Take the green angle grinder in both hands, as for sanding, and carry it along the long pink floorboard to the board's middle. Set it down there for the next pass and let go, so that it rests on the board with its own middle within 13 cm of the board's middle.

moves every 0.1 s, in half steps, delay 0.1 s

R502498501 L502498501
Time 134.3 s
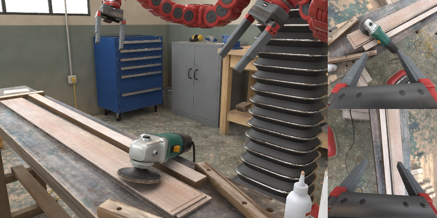C516 R450520523498589454417473451080e487476584 L535522419442581510479474594080e603491444

R502498496499498502500 L500500500498504504500
R503500490499494502500 L496504500497508510500
R506500480500490504500 L490510497493516517500
R507502470501486507500 L487518495491524525500
R510506456500480509500 L481526492483534532500
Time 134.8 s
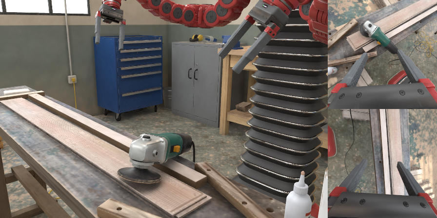C516 R450520522499588453418472450080e487476583 L534523419439579511484475595080e604493444

R512508443499474511500 L476532489474540536500e500572496
R515510433500468513500 L470540488462542536500e485580503
R515512429499466515500 L465546488452542531500
R516514427499464518500 L464550490442540519500
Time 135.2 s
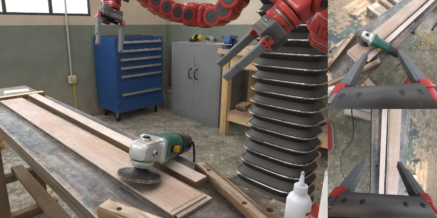C516 R451521515499588453425468442080e486475578 L531527417430570515504482598080e604503443

R518514428497464519500 L464552492437536507500
R518512428499466520500 L463548496433534498500
R519512431499466520500 L463546496433532489500
R519514431499468520500 L465544502434532483500
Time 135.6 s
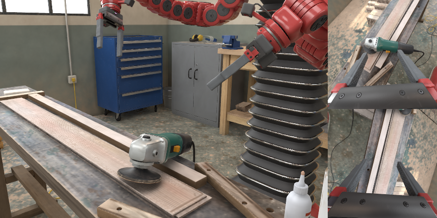C516 R454524502501588453444461427080e486475569 L525536415426567509528518594080e597511448

R520512429499466520500 L467542507434532478500
R522512425498466521500e511518438 L467536514435532477500e416510573
R525512425497464523500e514530432 L467534523437534473500e414510579
R528514422497464526500e518534433 L470528527438534471500e418506585
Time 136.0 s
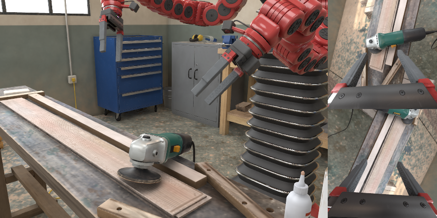C516 R456526490500588452462456418080e488475560 L519543416433574497547545576080e584514457

R531516421497464526500 L472524535438536471500e420508593
R532516419497462526500 L477520542438538471500
R535514419497462528500 L481514549440540472500
R536512415496460529500 L486512556441540471500
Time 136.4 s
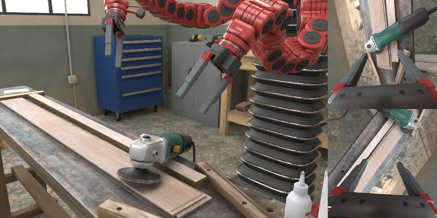C516 R460529478498587451486452414080e491479551 L514547420442580482566558547080e572516472

R537512413496460532500e531518435 L490506561441540471500e450506627
R542512414496458532500 L495500568441540471500
R544514410495456534500 L502494572442540473500
R547512409494456536500 L509490575442542473500e482520631
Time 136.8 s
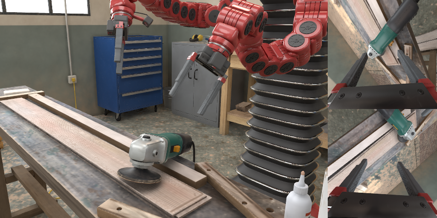C516 R466532464496586449513450414080e495481541 L512549429449580469582556512080e564518490

R553512406495452538500 L515486578442542473500e493520632
R560512401494450540500e544518431 L517484577444542472500e502524624
R567512395494446545500e549518429 L519480574446542473500e510524612
R572510391492444548500 L520484565454538475500e516518597
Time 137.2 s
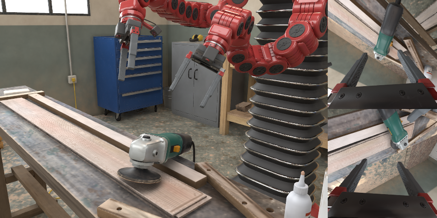C516 R474534449493584446544454423080e501482531 L514548441451575455587542476080e561521512

R575508390493444551500 L517486552463530480500e516510577
R575504399494448549500e557506435 L512488536475520487500e509506546
R570502413494454545500e555514441 Le506504526
R558500429496464537500e545516454 Le501502507
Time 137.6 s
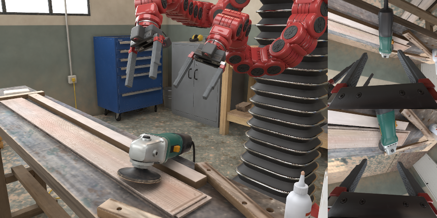C516 R485536432489580441575467443080e510483520 L516546450451570448585524452080e564523525

R544498447496472529500 L500498504498502499500
R530498466499482520500
R518498483
hold
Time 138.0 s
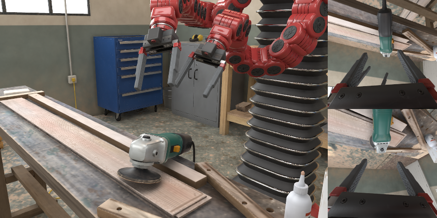C516 R492537423487577437588480457080e516485514 L517545451451570448584522450080e564524527

R503496499
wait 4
R504496502 L501496503
R503494504 L503494504
hold
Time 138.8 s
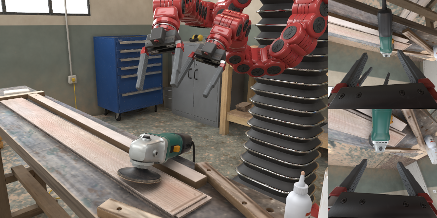C516 R494537421486576437590483459080e517485513 L517545451451570448584522450080e564524527

hold
hold
hold
R504502500 L503502499
R504514502e498520499 L502516501e499518497
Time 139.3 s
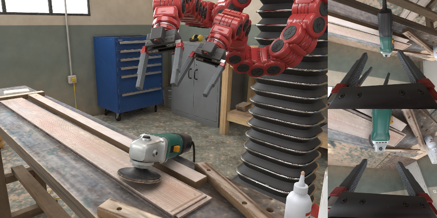C516 R494536421486576437590483459080e517484513 L517545452451570448584522450080e564524527

R504534502e498538499 L502534501e499536497
R502552501e498556499 L502554501e501554498
R502566501e498564499 L502566501e503564499
R502566501e498564499 L502566501e503564499
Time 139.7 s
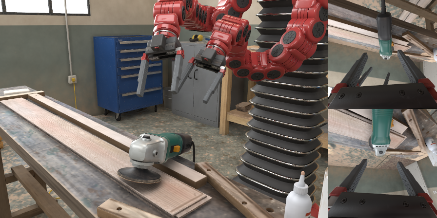C516 R494541421486576437590483459080e517489513 L517549452451570448584522450080e565528527

R502562501e498562499 L502562501e501562498
R502558501e498560499 L502558501e499560497
R502554501e498560499 L502554501e499560497
R502546501e498556499 L502546501e496554495
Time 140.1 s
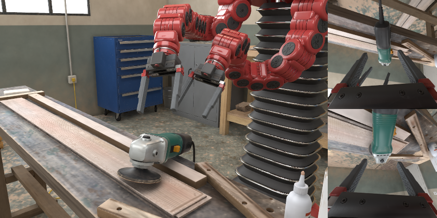C516 R494552421486576437590483459080e517499513 L517561451451570448584522450080e565538527

R502530501e498542499 L502530501e496540495
Re498524499
Le496508498
hold
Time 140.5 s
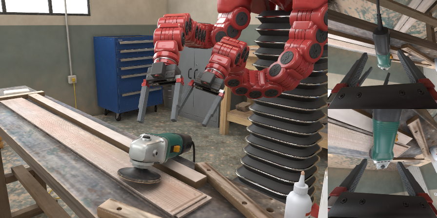C516 R494558421486576437590483459080e517506513 L517566451451570448584522450080e564545527

hold
hold
R503502504
R501504503 L499502502
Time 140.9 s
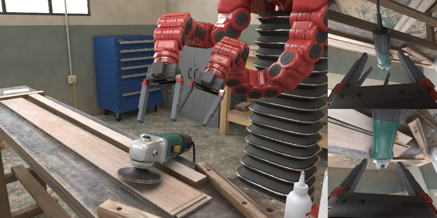C516 R494557421486576437590483459080e517505513 L517566451451569448584522450080e564545527

R502514501498498499500 L496512500499498497500
R502528496497498496500 L491526500497498496500
R502546492496496495500 L486544497496498495500
R503558486496498495500 L484556496496498495500
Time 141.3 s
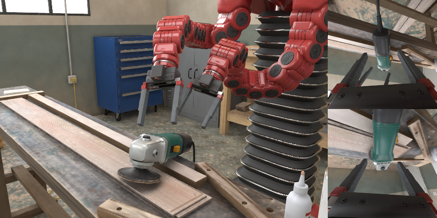C516 R494559421487576436590482460080e516506513 L516568451452570447584521450080e564546527

R502564483497498496500 L483562493
R506564480 L481564492
R507562479 L481562492
R508556481 L484554491
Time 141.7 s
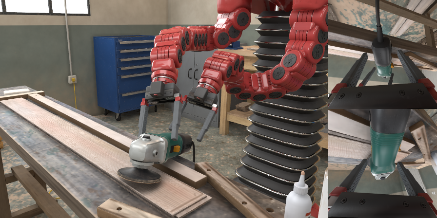C516 R494570418490575435590479461080e516513511 L513579450454570445585517451080e566552527

R504544484 L488544493
R504530488 L491532495
R501516494 L496518498
hold
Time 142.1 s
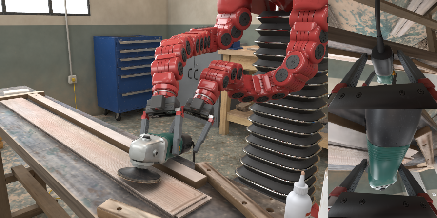C516 R495578415490575435590479462080e517518507 L510586449454570445585518451080e567556526

hold
hold
R501498503500500500460 L500496500500500500460
R501498503500500500460 L500496500500500500460
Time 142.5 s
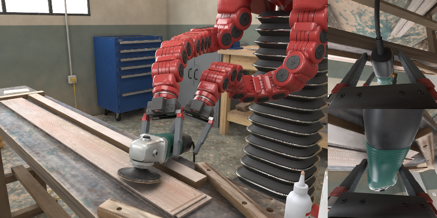C516 R495579415490575435590479462080e518518506 L510587449454570445585518451080e567557525

R501498503500500500460 L502498501500500500460
R502498501500500500460 L501498503500500500460
R501498503500500500490 L502498501500500500490
R502498501500500500490 L502498501500500500490
R502498501500500500490 L502498501500500500490
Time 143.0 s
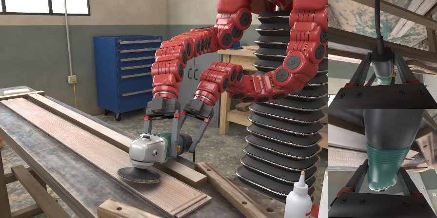C516 R495579415490575435590479461066e518519506 L510587449454570445585518451056e567557525

R502490501 L502490501503500499500
R500480500503500499500 L502476501504500497500
R500468500505500498500 L502460501506500497500
R500452500506500497500 L502442501506500497500
R501444498505500498500 L503438499505500498500
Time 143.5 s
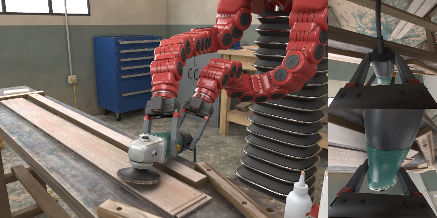C516 R495578415491577437589478460066e518518505 L510584449455572448586518451056e566555524

R502442501505500498500 L502440501504500497500
R502456501 L502456501503500499500
L502474501
R503474504
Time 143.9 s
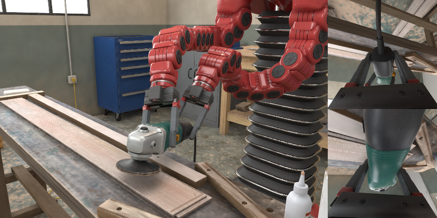C516 R495572414492580440589479459066e518512503 L510577448456575450586518452056e562549521

hold
hold
hold
L503496504500500500500
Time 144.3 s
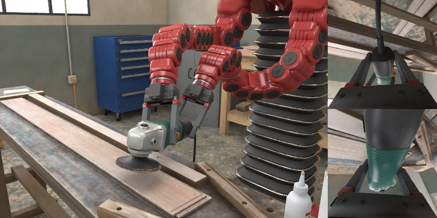C516 R495570414492580440589479460066e518511503 L510576448456574450586518452056e562548521

hold
hold
hold
R492488514498504499500 L497494510500504500500
R479488523498508499500 L489494517500508500500
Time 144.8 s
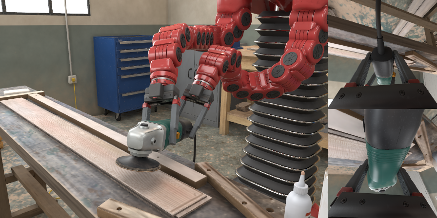C516 R495570414492580440589479460066e518511503 L510576448456575450586518452056e562548521

R461488538498514499500 L478494529500514500500e496488507
R446488550498520499500 L468494538500520500500
R426488567498528499500 L458492548500528500500
R413488578498532499500 L450492555500532500500
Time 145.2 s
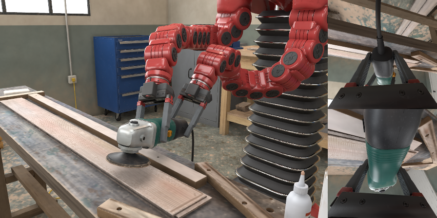C516 R488570419487580441585478453066e516510506 L506576452453575454582517445056e562547522

R404488587498536499500e459506555 L442490557500536500500e495494502
R400486589498536499500 L439490558500536500500e489488494
R401488592499536497500 L439490558500538500500e487492486
R401488592498536499500 L437490557500538500500e483498477
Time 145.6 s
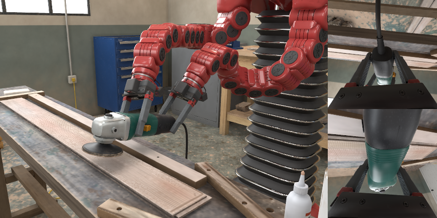C516 R473570432476580445574478436065e510510515 L497576461446576464570516430056e561545523

R401490595498536499500 L437490557502538501500
R403490596498536499500 L436492556502538501500
R404490594498536499500 L437492555502538501500
R406488595498536499500 L435492554502538501500
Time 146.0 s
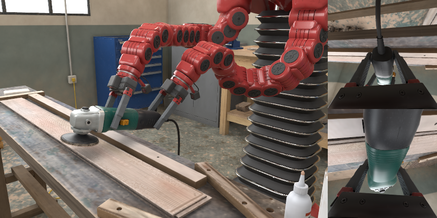C516 R459570445467580450561477424065e504509524 L488575468441576474556516419056e558545520

R406488595498536499500 L433490553503538499500
R408486596498536499500 L431488552503538499500
R409488598498536499500 L431488552503538499500
R410490599500536500500e464526533 L430490551502538501500
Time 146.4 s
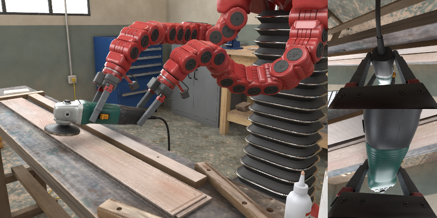C516 R441570461458581459541477412065e499508531 L474575477437577489535515408056e555542513

R410490599500538500500e464526533 L427488552502538501500
R410492599500538500500 L427488552502538501500
R412494596499536502500 L426490549502538501500
R417498596499536502500 L429496548502538501500
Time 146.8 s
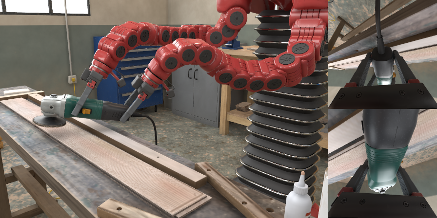C516 R426570477451582469521477405064e493510536 L462575486437578502515515402056e551537502

R427504586499532502500 L439506542503536499500
R438510573499528502500 L448512533504530500500
R455518555499520502500 L463516523504522500500
R468524539500514504500 L475520516504514502500
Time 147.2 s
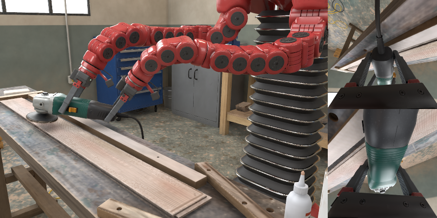C516 R413572491448582479503477403064e488511539 L450577492440578514496515401056e543525488

R482522525 L489520508
R492516514500502504500 L498516504
L504510500
hold
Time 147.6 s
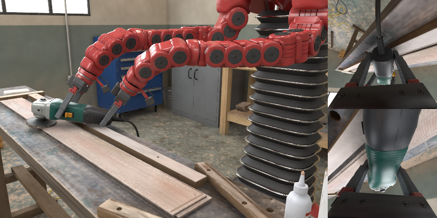C516 R410577494446582482497476403064e486514539 L447581494440578518492516402056e539522487

hold
hold
hold
R499498502501498503516 L507496499501500498524
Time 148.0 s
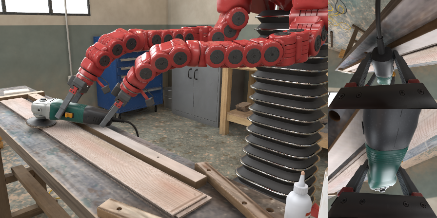C516 R410578494446582481497476403064e486514539 L447582494440578518492516402056e539523487

hold
hold
L506496497502500501500
hold
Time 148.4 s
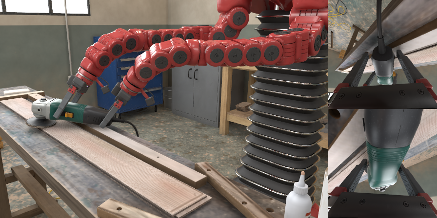C516 R409577495445581481498476403080e486514539 L447581495440578518492516402079e538522487

L504500497
R507488504 L505490498
R510468507e499480511 L507472495
R512440516 L512442491
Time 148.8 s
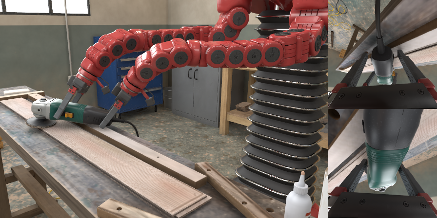C516 R410577495445581481498476403080e486514539 L448581494440578518492516402080e539523487

R518410521 L517412486
R522392527 L521390482
R525382529 L522378480
R524390527 L521386482
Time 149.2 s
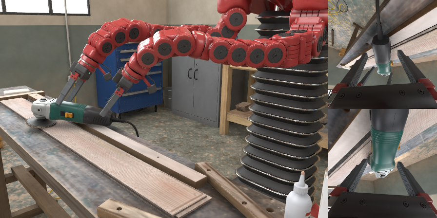C516 R411566497445581481498476403080e487509544 L449570492440578518492516402080e541519485

R520406522 L516402483
R517434516 L511430488
R509460509 L508460493
hold
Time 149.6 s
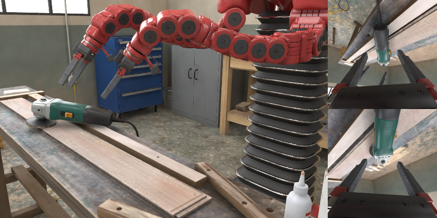C516 R414550501445581481499476403080e488503548 L452554489440578518492517402080e542512483

hold
hold
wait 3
R504496497 L503496499
hold
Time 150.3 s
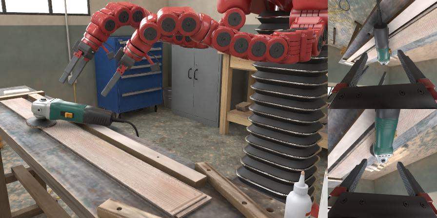C516 R414549501445581481498476403080e488502548 L452552489440578518492517402080e542510482

hold
L504496500
hold
hold
hold
